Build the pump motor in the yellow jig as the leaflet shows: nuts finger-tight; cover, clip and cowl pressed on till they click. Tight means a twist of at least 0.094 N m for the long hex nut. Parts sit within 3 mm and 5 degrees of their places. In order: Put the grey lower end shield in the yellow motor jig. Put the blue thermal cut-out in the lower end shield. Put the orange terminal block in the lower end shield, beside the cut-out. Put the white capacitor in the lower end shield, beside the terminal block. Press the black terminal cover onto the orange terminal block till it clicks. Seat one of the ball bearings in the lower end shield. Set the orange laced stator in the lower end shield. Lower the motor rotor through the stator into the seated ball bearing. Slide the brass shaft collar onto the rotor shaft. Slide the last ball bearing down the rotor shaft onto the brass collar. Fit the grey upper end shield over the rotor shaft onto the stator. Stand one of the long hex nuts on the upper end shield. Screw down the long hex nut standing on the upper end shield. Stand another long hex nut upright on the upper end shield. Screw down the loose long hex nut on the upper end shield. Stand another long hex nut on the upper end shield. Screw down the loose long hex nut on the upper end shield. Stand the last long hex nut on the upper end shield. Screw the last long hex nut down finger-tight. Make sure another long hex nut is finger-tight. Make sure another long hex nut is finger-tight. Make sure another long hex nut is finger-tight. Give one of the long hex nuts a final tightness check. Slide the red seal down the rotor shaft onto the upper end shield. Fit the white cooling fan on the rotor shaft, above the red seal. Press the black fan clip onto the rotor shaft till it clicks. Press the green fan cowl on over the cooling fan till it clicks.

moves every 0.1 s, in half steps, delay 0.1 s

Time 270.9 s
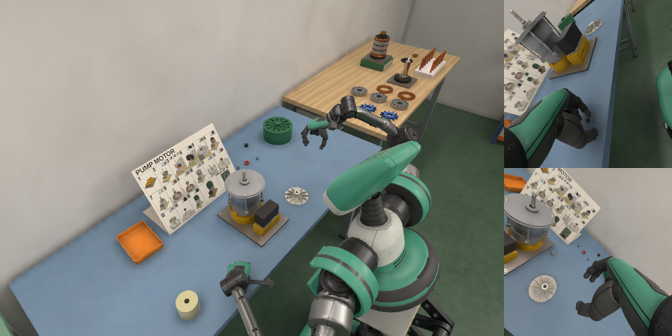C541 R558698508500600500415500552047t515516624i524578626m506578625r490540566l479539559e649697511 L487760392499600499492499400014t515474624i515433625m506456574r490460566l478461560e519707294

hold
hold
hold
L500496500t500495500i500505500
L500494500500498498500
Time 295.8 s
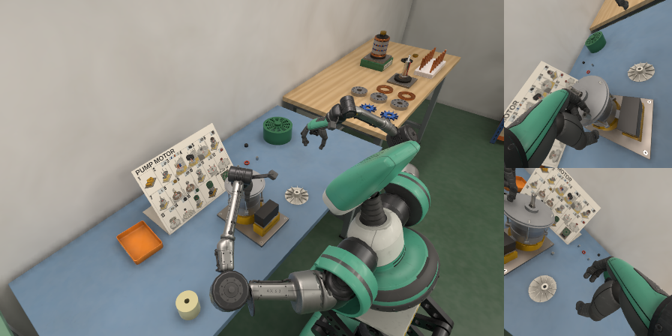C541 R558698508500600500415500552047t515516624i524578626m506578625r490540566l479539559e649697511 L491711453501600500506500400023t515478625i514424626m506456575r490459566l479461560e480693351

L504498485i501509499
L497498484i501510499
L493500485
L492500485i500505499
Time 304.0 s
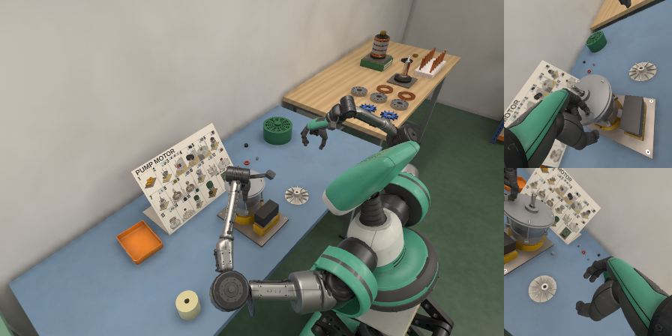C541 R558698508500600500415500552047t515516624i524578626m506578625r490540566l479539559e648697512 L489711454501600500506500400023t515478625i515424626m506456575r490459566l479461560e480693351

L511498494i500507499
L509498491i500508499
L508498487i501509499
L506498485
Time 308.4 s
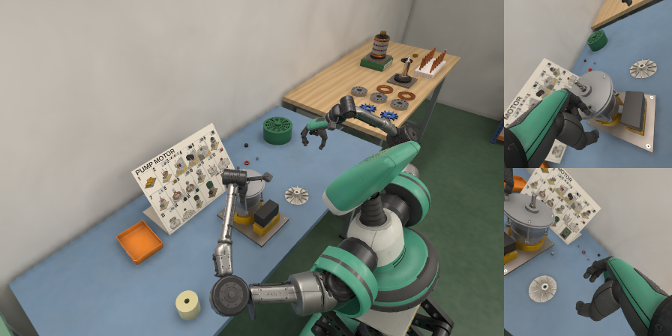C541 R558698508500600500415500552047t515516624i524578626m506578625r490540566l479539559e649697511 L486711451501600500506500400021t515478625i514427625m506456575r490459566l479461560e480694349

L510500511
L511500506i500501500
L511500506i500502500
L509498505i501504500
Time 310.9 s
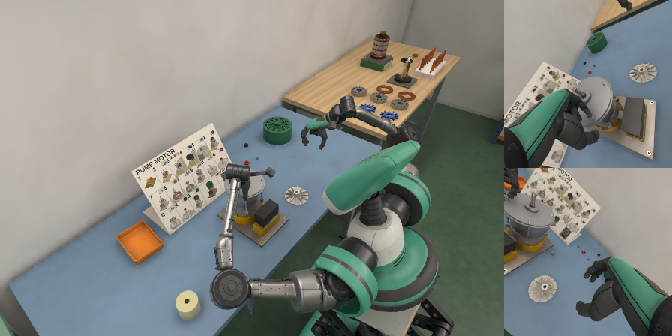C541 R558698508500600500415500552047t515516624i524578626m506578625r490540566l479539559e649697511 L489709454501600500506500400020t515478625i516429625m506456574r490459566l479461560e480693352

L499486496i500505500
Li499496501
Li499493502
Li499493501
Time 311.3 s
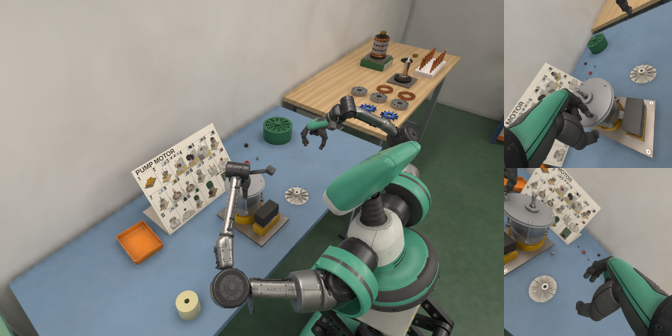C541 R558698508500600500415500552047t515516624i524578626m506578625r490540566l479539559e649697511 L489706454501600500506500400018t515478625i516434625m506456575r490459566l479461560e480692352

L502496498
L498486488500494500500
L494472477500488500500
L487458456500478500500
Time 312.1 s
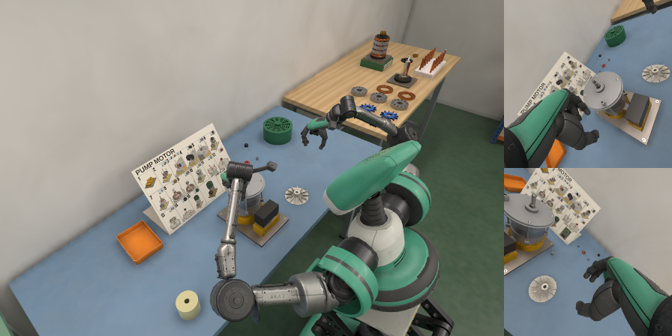C541 R558698508500600500415500552047t515516624i524578626m506578625r490540566l479539559e649697511 L485695440501600501530501405021t515478625i515429625m506456575r490459566l479461560e483688344

L478444425498462500500
L480448428498464500500
L481454434498468502500
L486466450498474502500
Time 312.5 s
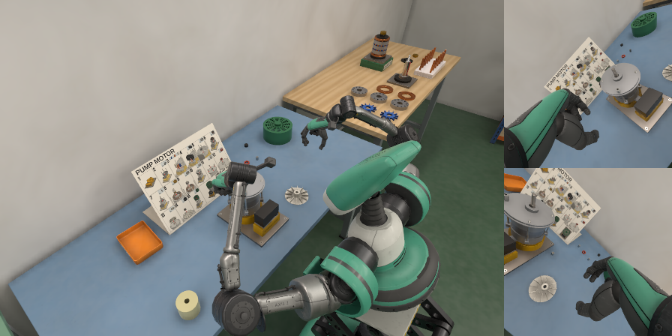C541 R558698508500600500415500552047t515516624i524578626m506578625r490540566l479539559e649697511 L481684424500600501554501416021t515478625i515429625m506456575r490459566l479461560e485686336

L491478467498482500500
L495490485
hold
hold
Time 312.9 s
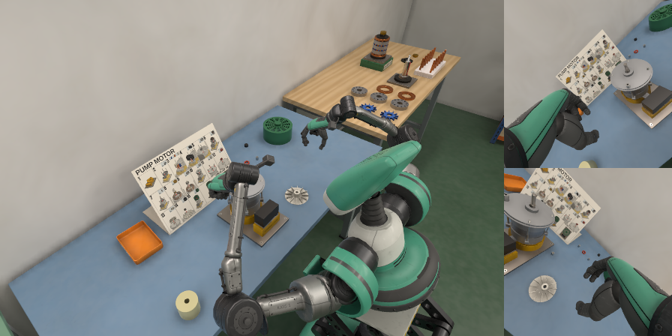C541 R558698508500600500415500552047t515516624i524578626m506578625r490540566l479539559e649697511 L479680418500600500562500422021t515478625i515429625m506456575r490459566l479461560e487685333

L500498500
hold
Rt500497501i499504501m500495498
Rt500489501i497513501m499483489
Rt500479501i495521500m499470471
Rt500476499i494522498m500472456
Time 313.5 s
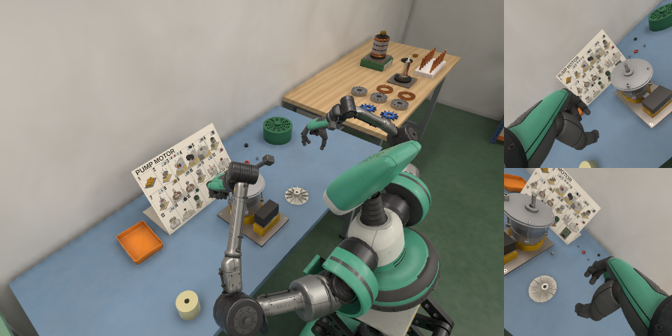C541 R558698508500600500415500552052t515509625i522587627m505566618r490540566l479539559e649697511 L479680418500600500562500422021t515478625i515429625m506456575r490459566l479461560e487685333

Ri494515497m501485465
Rt500492498m501495479
Rm501499492
hold
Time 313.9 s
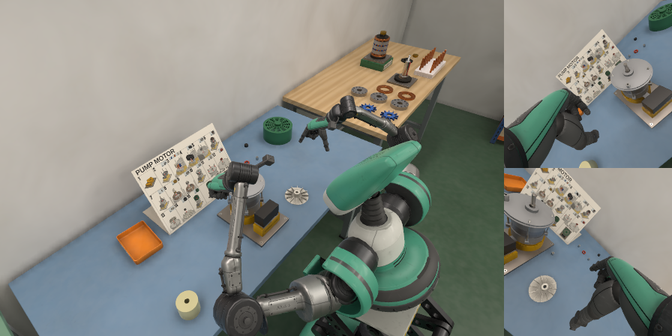C541 R558698508500600500415500552071t515489623i515605624m506544577r490540566l479539559e649697511 L479680418500600500562500422021t515478625i515429625m506456575r490459566l479461560e487685333

hold
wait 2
B504501500
B510503500
B517505500
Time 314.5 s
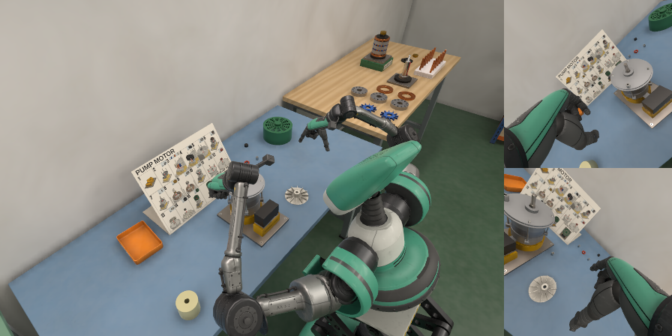C541 R558697508499600500415499552072t515488623i515606624m506544574r490540566l479539559e648697512 L478680419500600500562500422021t515478625i515429625m506456575r490459566l479461560e486685334

B523507500
L496502501 B529509501
B533510501
B536511500
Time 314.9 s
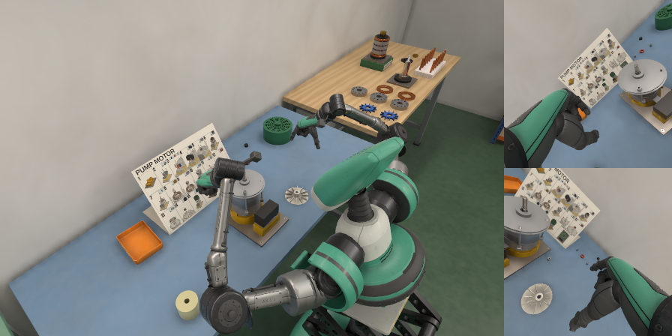C541 R547698513500600500414500552072t515488623i515606624m506544574r490540566l479539559e640697515 L468680423500600500562500422021t515478625i515429625m506456575r490459566l479461560e478685337

B539512500
B539512500
B538511501
B535510500
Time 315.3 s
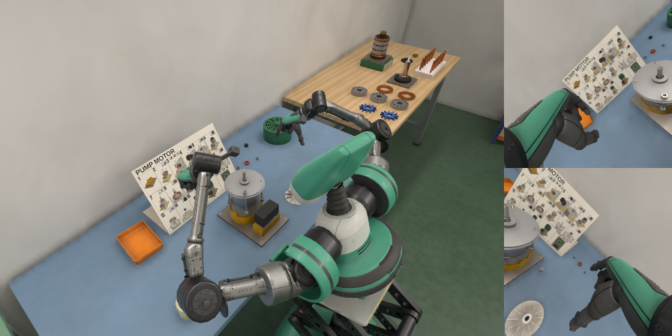C541 R532698520500600500414500552072t515488623i515606624m506544574r490540566l479539559e625697522 L453681430500600500562500422021t515478625i515429625m506456575r490459566l479461560e463685344

B532510500
B527508500
B521506501
B513504501
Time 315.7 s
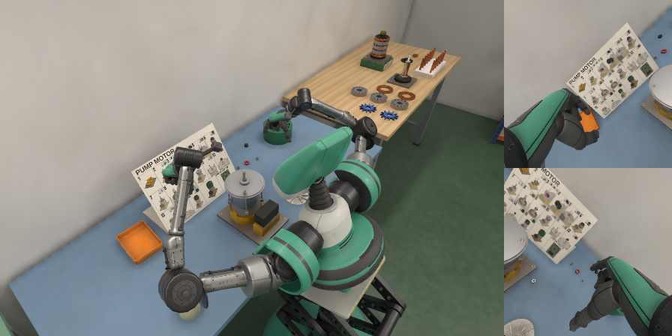C541 R520698525500600500414500552072t515488623i515606624m506544574r490540566l479539559e613697528 L441680435500600500562500422021t515478625i515429625m506456575r490459566l479461560e451685350

B506502500
hold
hold
hold
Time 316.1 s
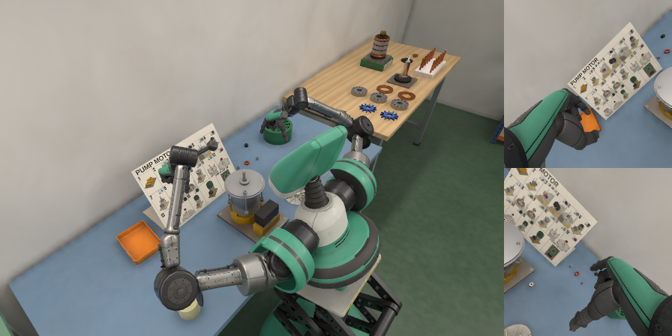C541 R518698526500600500414500552072t515488623i515606624m506544574r490540566l479539559e609697530 L439680436500600500562500422021t515478625i515429625m506456575r490459566l479461560e448685351

hold
hold
hold
hold
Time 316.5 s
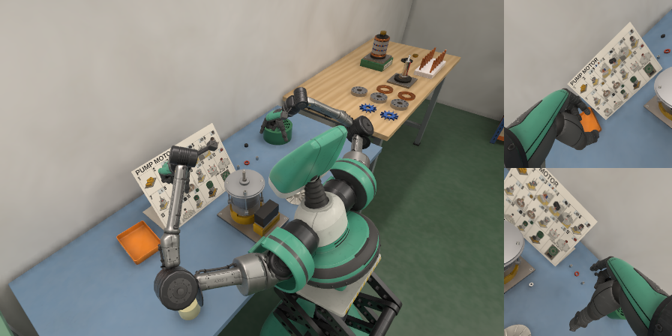C541 R518698526500600500414500552072t515488623i515606624m506544574r490540566l479539559e609697530 L439680436500600500562500422021t515478625i515429625m506456575r490459566l479461560e448685351

R495514509500508500500t500504501i500490502
R489532522500516500500t500510501i500484502
R483552535500524500500t500511501i500484501
R481564546500532500500t500513500i500488500
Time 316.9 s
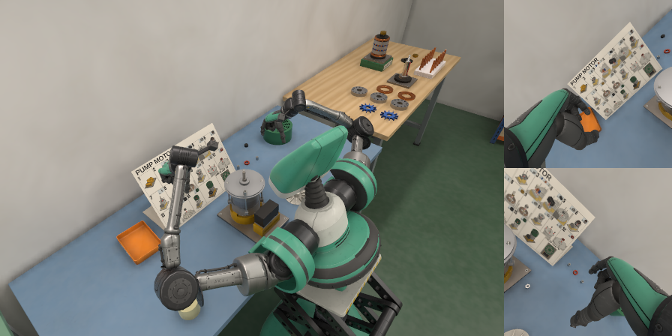C541 R517702529500600500418500558058t515495624i515593626m506544574r490540566l479539559e609697530 L439680436500600500562500422021t515478625i515429625m506456575r490459566l479461560e448685351

R476576552500538500500t500512500i500489500
R474580555500540500500t500512500i500488500
R474582555502540500500t500512500i500488500
R474582555502542500500t500511500i500488500
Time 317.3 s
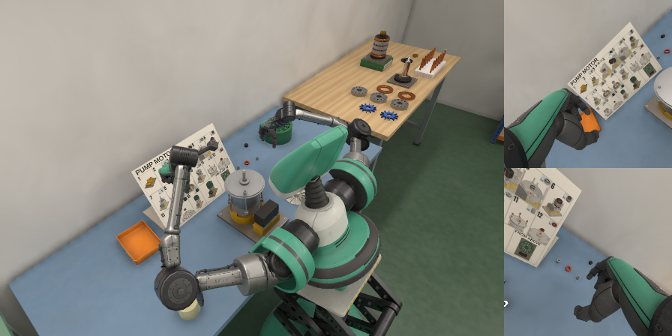C541 R512718540500600499436501577036t515510624i515578626m507544574r490540566l479539559e608701531 L439680436500600500562500422021t515478625i515429625m506456575r490459566l479461560e448685351

R473582557502542500500t500510500i500495500
R473580557502542500500t500509500i500495500
R473580557502540500500t500498500
R474580555502540502500t500508498i501486497m500500499r500500499l500500499e459516507
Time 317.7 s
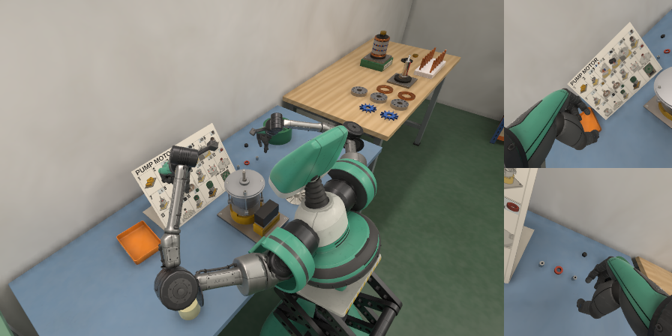C541 R507734551500600499462501592020t515521624i515570626m507543574r490540566l479539559e601705532 L439680436500600500562500422021t515478625i515429625m506456575r490459566l479461560e448685351

R476578552502538502500t500501500i500498500m499500500r501500500l501500500
R479568546502536502500t500504500r501500500
R485552531500528500500t500502500i500501500m500500501r500500501
R491534518500518500500t501515497i501486496m500500498r499500498l500501498
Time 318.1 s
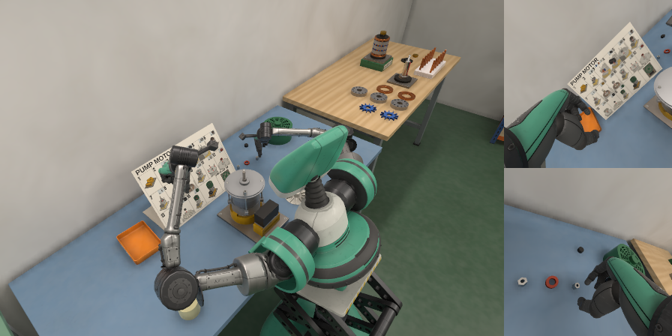C541 R502750561500600500487500599016t515524624i516566625m506544574r491540566l479539559e593709534 L439680436500600500562500422021t515478625i515429625m506456575r490459566l479461560e448685351

R497516507502510500500t500502500i499502500m501500500r499500500l499500500
R500506502m500500501l500500501
Rr500500501
hold
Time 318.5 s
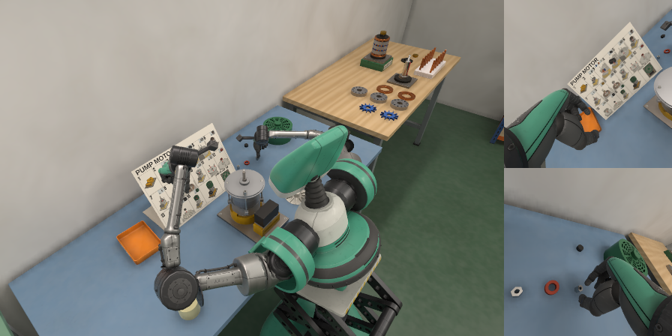C541 R501753563500600500493500600012t515528624i515565625m506543574r490540566l479539559e589711534 L439680436500600500562500422021t515478625i515429625m506456575r490459566l479461560e448685351

hold
R500500500500506500500
R496502503500518500500
R495504505500524500500
R495506505500526500500
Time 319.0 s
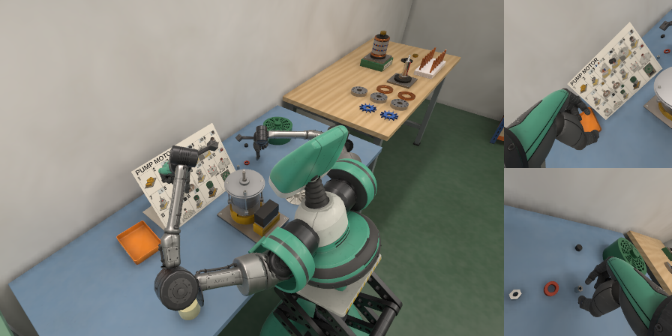C541 R501753563500600500498500600014t515526624i515567625m506544575r490540566l479539560e588711534 L439680436500600500562500422021t515478625i515429625m506456575r490459566l479461560e448685351

R497508505500520500500
R498510502
R502512500
R502512500
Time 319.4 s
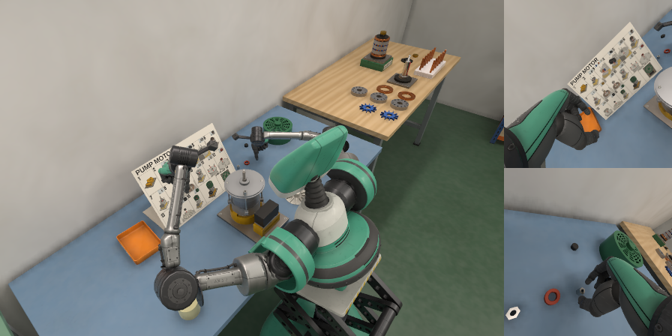C541 R500755564500600500512500599014t515526624i515567625m506544575r490540566l479539560e583712534 L439680436500600500562500422021t515478625i515429625m506456575r490459566l479461560e448685351

R500512500
R500510500
R500510498
R500510500
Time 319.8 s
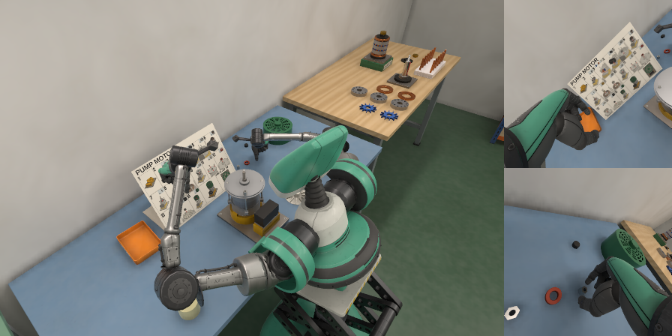C541 R500758564500600500512500599014t515526624i515567625m506544575r490540566l479539560e584713534 L439680436500600500562500422021t515478625i515429625m506456575r490459566l479461560e448685351

R500512500
R500512500
R500512500
R500500500
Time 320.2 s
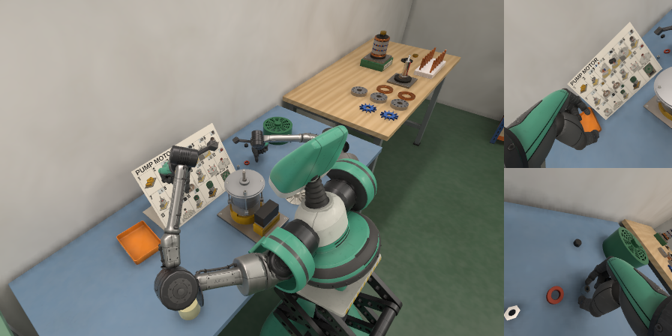C541 R500760564500600500512500599014t515526624i515567625m506544575r490540566l479539560e584714534 L439680436500600500562500422021t515478625i515429625m506456575r490459566l479461560e448685351

hold
Ri500501500
hold
hold
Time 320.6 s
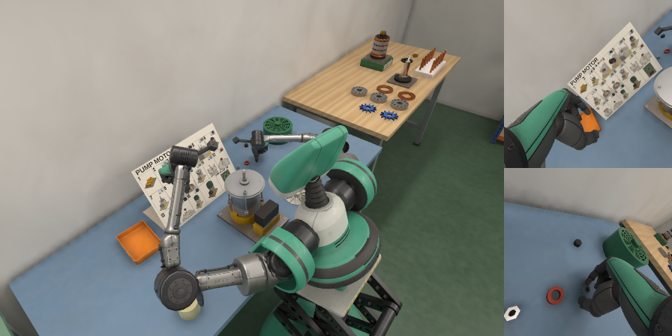C541 R500760564500600500512500599014t515526624i515567625m506544575r490540566l479539560e584714534 L439680436500600500562500422021t515478625i515429625m506456575r490459566l479461560e448685351

hold
R500496498t500502500i500499500
R500492498t500504500i500496500
R500492498
Rt500504500i500496500
Rt500503500i500496500
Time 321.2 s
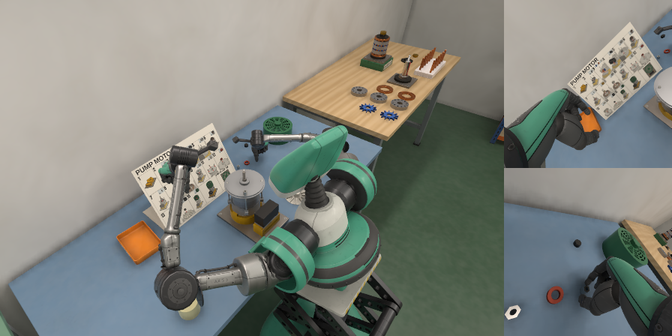C541 R500759564500600500512500599010t515529624i515565625m506543575r490540566l479539560e583713534 L439680436500600500562500422021t515478625i515429625m506456575r490459566l479461560e448685351

Rt500503500i500496500
Rt500503500i501496500
Rt500503500i501496500
Rt500503500i501496500
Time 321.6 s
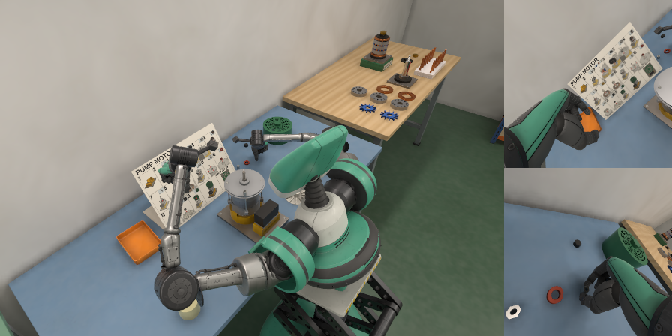C541 R500759564500600500512500599004t515533624i516560625m506543575r490540566l479539560e584713534 L439680436500600500562500422021t515478625i515429625m506456575r490459566l479461560e448685351

Rt500501500i500499500
Rt500505498i500495498m500500498r500500499l500500499
Rt501509497i501491496m500500497r500500497l500500497
Rt501510496i502490496m500500497l501500497
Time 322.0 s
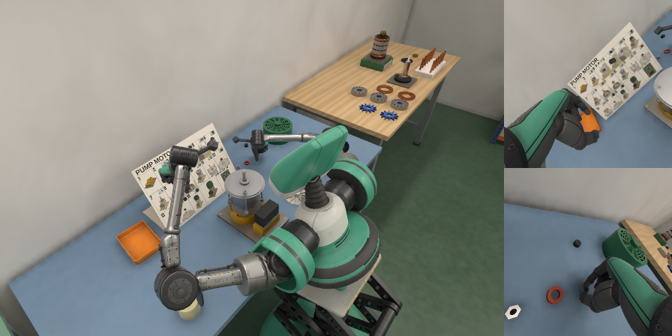C541 R500759564500600500512500599002t515534624i516558625m506544574r490540566l479539559e584713534 L439680436500600500562500422021t515478625i515429625m506456575r490459566l479461560e448685351

Rt501511497i502490497m500500497r500500497
Rm500500497r500500497l501501497
Rt501510497m500500497
R500494500m500500497r500500497
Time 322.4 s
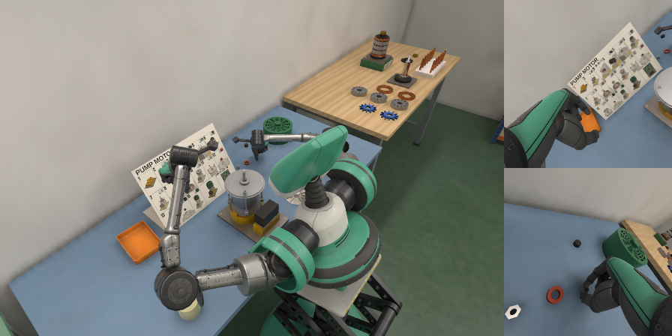C541 R500759564500600500512500599001t515535624i517558625m506544570r490540562l479540555e584713534 L439680436500600500562500422021t515478625i515429625m506456575r490459566l479461560e448685351

R500478500m500500497r500501497l500500498
R499458496
R496438478500490500500m500500497r500501497l500500498
R493430457500480500500
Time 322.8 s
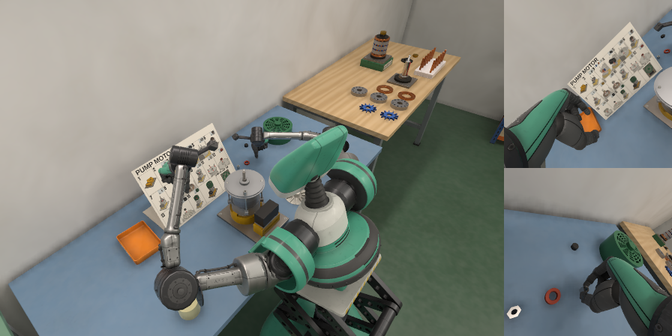C541 R500753563500600500511500599001t515535624i517558625m506544567r490541559l479540553e583712534 L439680436500600500562500422021t515478625i515429625m506456575r490459566l479461560e448685351

R489430435500470500500
R488438423500464500500m500501498r500501499l500501499
R485442417498460500500
R485442417498460500500
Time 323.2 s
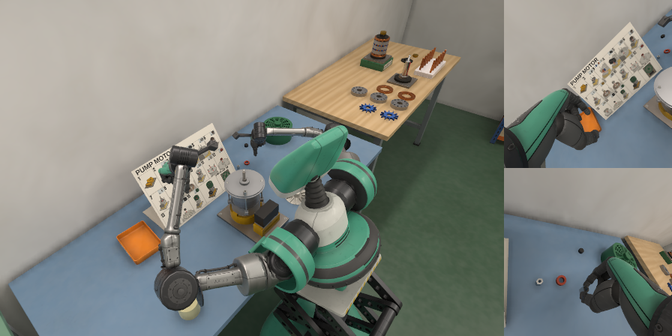C541 R498740550500600501489499599001t515535624i517558625m506545564r490542557l479541552e585708534 L439680436500600500562500422021t515478625i515429625m506456575r490459566l479461560e448685351

R484442415498460498500m500500499r499501499l500501499
R484442415500460498500
R484444415500458500500
R485444417498458500500
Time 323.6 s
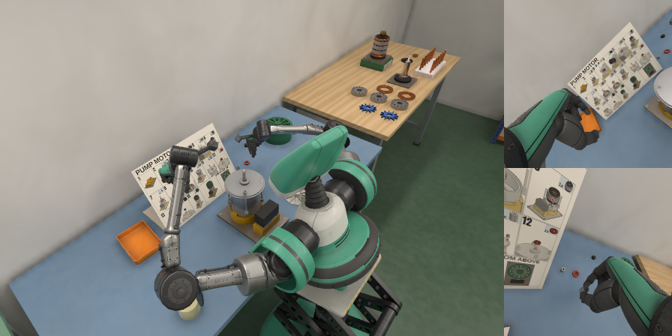C541 R494728533500600501461500592001t515535624i517558625m506545563r490542556l478542551e584704534 L439680436500600500562500422021t515478625i515429625m506456575r490459566l479461560e448685351

R485442417498460500500
R485442417498460500500
R484442415498460500500
R485442417498460500500
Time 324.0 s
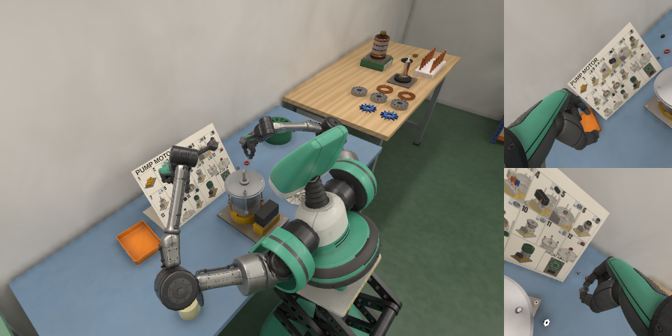C541 R491716516500600500436500577001t515535624i517558625m506545563r490542556l478542551e579700533 L439680436500600500562500422021t515478625i515429625m506456575r490459566l479461560e448685351

R485444417500460500500
R485446417500460500500
R486458423498464500500
R487476433498468500500
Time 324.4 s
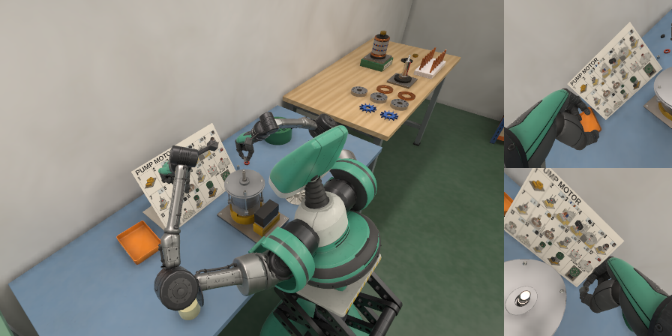C541 R488705498500600500417500556001t515535624i517558625m506545563r490542556l478542551e572695532 L439680436500600500562500422021t515478625i515429625m506456575r490459566l479461560e448685351

R493504455500478500500
R496524476500488500500
R499522492
hold
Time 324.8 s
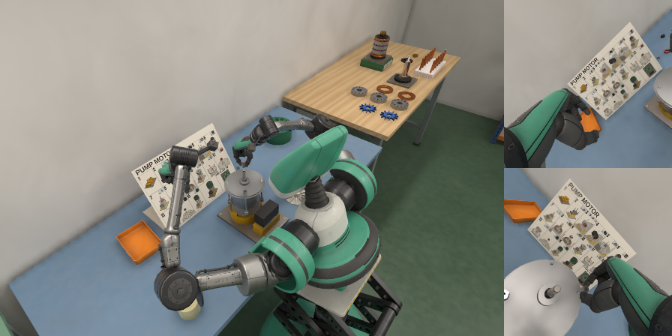C541 R486706490500600500410500544001t515535624i517558625m506545563r490542556l478542551e567694531 L439680436500600500562500422021t515478625i515429625m506456575r490459566l479461560e448685351

R500500500498500500500
hold
Rt502509497r500501500
hold
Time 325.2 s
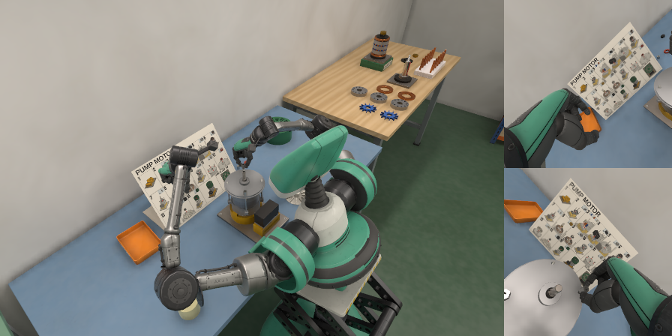C541 R486707490500600499410500544001t515535624i517558625m506545563r490542556l478542551e567695531 L439680436500600500562500422021t515478625i515429625m506456575r490459566l479461560e448685351

hold
R502502502
R502506502502500502500
R502510502
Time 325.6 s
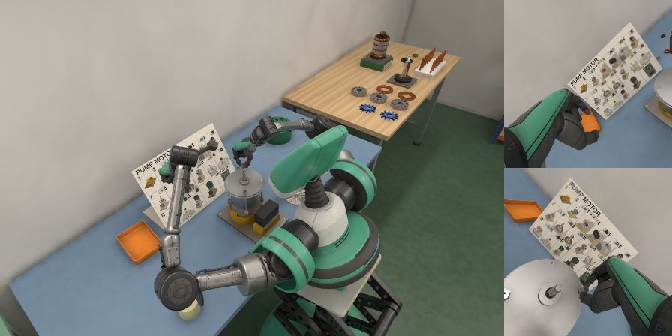C541 R487707490500600499410500544002t516535624i517558625m506545563r490543556l478542551e568695531 L439680436500600500562500422021t515478625i515429625m506456575r490459566l479461560e448685351

R500510500500500502500
R500510500
R500510500
R502512500
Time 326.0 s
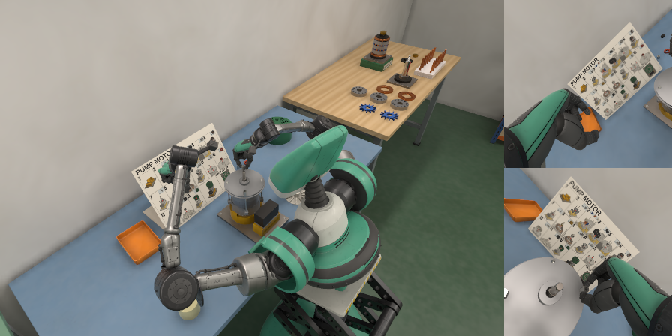C541 R487709491499600500410499544002t516535624i517558625m506545563r490543556l478542551e569696531 L439680436500600500562500422021t515478625i515429625m506456575r490459566l479461560e448685351

R500498500
hold
R500496500
hold
